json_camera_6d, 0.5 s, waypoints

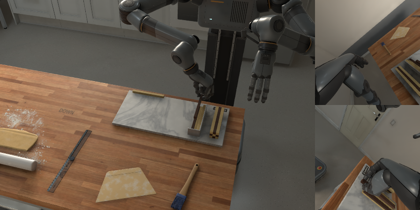R 191 -45 1459, -5 75 66, 97 20 -15, 7, tips 17 35 123, 25 59 125, 6 58 124, -13 42 59. L 351 -64 1227, 2 72 69, 27 -67 69, 96, tips 17 13 122, 29 -106 123, 6 -107 125, -18 -107 121. Base. Camera 1979, -2 -72 -69
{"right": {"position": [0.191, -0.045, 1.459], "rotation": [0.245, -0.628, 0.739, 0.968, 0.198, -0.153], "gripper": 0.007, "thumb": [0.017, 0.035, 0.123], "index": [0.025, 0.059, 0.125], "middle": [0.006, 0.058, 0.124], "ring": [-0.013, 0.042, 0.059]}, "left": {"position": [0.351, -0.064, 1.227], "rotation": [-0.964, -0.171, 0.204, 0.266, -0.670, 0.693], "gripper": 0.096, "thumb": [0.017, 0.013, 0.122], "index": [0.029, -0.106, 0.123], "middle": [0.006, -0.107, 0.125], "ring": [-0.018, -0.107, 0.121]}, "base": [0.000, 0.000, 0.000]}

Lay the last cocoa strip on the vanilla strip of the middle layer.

{"right": {"position": [0.192, -0.038, 1.464], "rotation": [0.220, -0.646, 0.731, 0.975, 0.178, -0.136], "gripper": 0.000, "thumb": [0.018, 0.039, 0.122], "index": [0.025, 0.056, 0.124], "middle": [0.006, 0.055, 0.123], "ring": [-0.013, 0.042, 0.059]}, "left": {"position": [0.351, -0.064, 1.227], "rotation": [-0.964, -0.171, 0.204, 0.266, -0.670, 0.693], "gripper": 0.096, "thumb": [0.017, 0.013, 0.122], "index": [0.029, -0.106, 0.123], "middle": [0.006, -0.107, 0.125], "ring": [-0.018, -0.107, 0.121]}, "base": [0.000, 0.000, 0.000]}
